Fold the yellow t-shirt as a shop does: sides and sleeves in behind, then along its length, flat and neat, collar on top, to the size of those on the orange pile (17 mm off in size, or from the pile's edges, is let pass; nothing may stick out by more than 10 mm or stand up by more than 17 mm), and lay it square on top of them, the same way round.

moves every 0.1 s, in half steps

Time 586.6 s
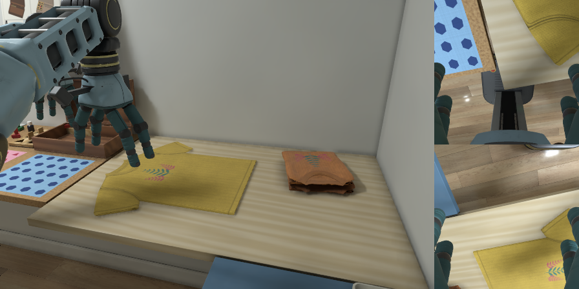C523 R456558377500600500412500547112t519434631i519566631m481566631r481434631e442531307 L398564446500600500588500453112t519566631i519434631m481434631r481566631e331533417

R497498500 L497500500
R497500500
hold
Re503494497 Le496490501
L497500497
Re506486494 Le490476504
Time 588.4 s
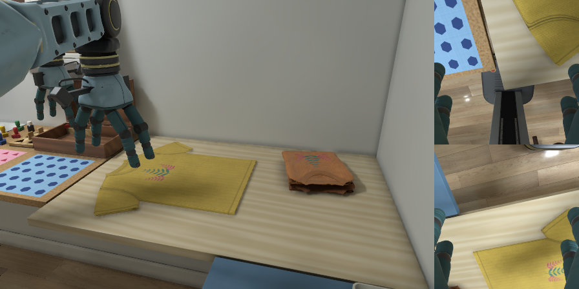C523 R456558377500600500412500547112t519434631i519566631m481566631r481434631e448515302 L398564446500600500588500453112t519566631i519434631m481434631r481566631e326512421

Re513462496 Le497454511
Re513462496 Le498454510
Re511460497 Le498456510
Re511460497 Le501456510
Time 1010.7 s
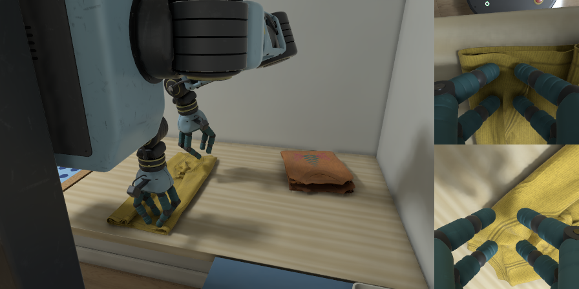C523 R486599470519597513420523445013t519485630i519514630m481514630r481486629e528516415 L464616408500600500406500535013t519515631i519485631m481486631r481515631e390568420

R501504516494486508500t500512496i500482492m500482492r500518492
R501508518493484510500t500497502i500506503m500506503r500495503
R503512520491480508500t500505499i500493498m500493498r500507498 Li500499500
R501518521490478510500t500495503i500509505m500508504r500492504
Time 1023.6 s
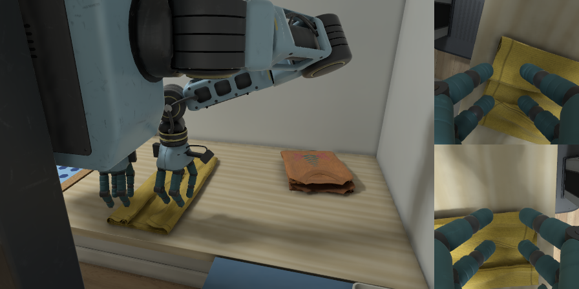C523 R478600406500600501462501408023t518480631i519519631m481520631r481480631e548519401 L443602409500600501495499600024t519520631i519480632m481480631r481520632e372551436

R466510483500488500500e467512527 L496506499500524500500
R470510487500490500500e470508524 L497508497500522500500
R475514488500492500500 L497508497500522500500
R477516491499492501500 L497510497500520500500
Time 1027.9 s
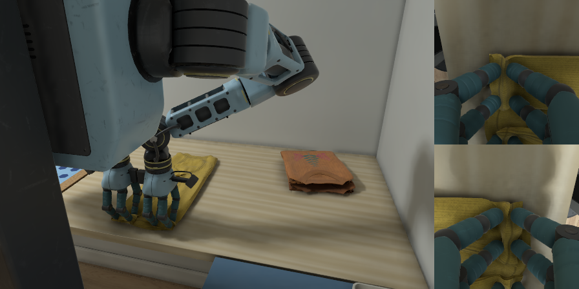C523 R468616406500600500474500403006t518490631i519511631m481512632r481489631e537528408 L443615413500600500525500597003t519507632i519487632m481487632r481510632e371551436

R500502503t500505500i500495500m500493499r500505500 Li500507499r500494499
R501502501t500505500i500494500m500492499r500506500 Lt500497498i500503498r500494499
Rt500506499i500498499m500496498r500507499
Rt500503499i500496499m500495498r500503499 Lr500494499
Rt500514493i500478489m500477488r500520489 Li500502499r500494499
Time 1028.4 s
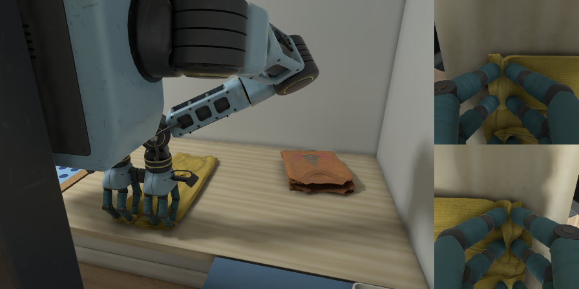C523 R468616406500600500474500403002t518493632i519511632m481511633r481492632e537528408 L443615413500600500525500597003t519505632i519487632m481484632r481506632e371551436

Rt500524485i500463476m500462475r500534476 Lt500493497i500510496m500510496r500491496
Rt500530479i500456464m500454462r500542464 Lt500482490i500527486m500527486r500475484
Lt500473481i500539472m500540473r500465470
Lt500470478i500543467m500542468r500462465
Lm500541469r500462466
Lt500471479
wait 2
R500500500 L500500500
R500498500 L500498500
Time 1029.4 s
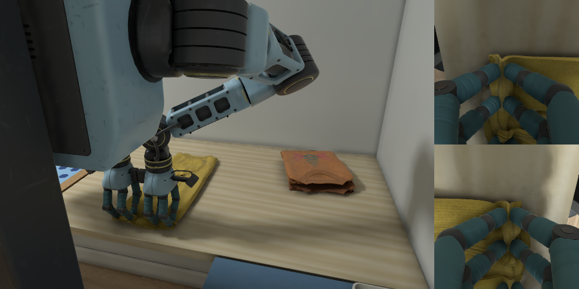C523 R468616406500600500474500403000t518494631i519510632m481510632r481493631e537528408 L443616413500600500525500597000t519504631i519488631m481487630r481503631e371551436

R500492500 L499492501
R500486500 L499486501
R501478501 L500478503
R501472504 L501474504
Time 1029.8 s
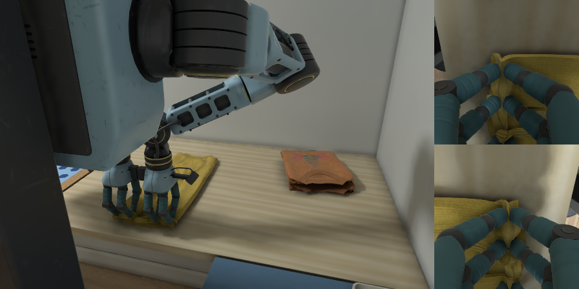C523 R468614407500600500474500403000t518494631i519510632m481510632r481493631e538527408 L443614414500600500525500597000t519504631i519488631m481487630r481503631e371550436

R503468509 L503470506
R503468509 L503466509
R503468509 L503466511
R503470511 L503470511
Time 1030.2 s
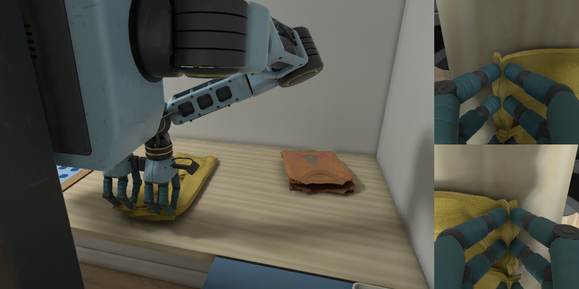C523 R469608408500600500474500403000t518494631i519510632m481510632r481493631e539524408 L444608415500600501525499597000t519504631i519488631m481487630r481503631e371548438

R501480507 L500480506
L501490501
hold
hold
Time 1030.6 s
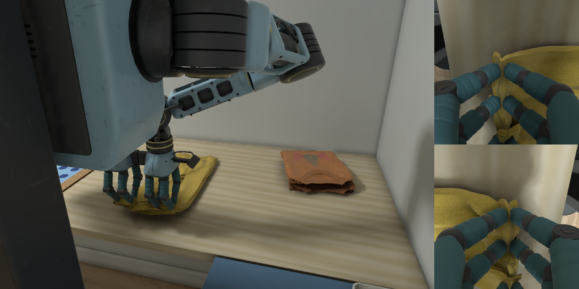C523 R469606410500600500474500403000t518494631i519510632m481510632r481493631e540522408 L444606416500600501525499597000t519504631i519488631m481487630r481503631e371547438

hold
R501490504 L500492503
R503482509 L501482507e501486510
R504470516 L503470514
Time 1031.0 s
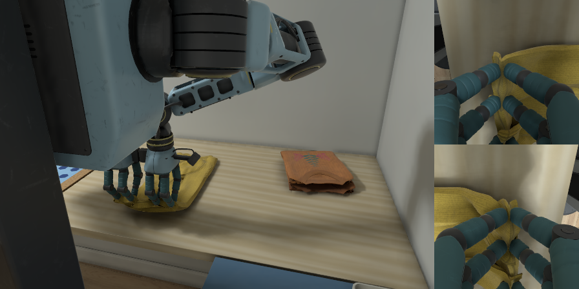C523 R469604411500600500474500403000t518494631i519510632m481510632r481493631e540521407 L444604417500600501525499597000t519504631i519488631m481487630r481503631e371547439

R505466520 L505464520
R507458527 L507458527
R510454533 L510454533
R511452540e513464496 L511450540
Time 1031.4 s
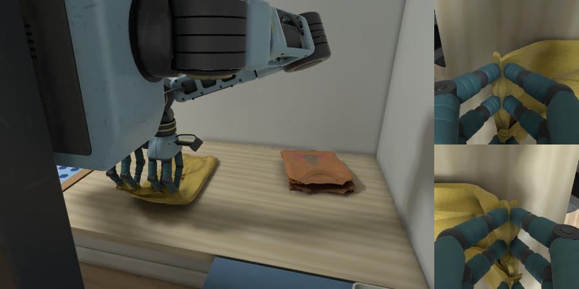C523 R471597416500600500474500403000t518494631i519510632m481510632r481493631e542517407 L445597422500600501525499597000t519504631i519488631m481487630r481503631e372543441

R514452545e511466494 L512450544
R514454548e511468494 L514454548
R514458548e507472496 L514458548
R514466545 L514466545
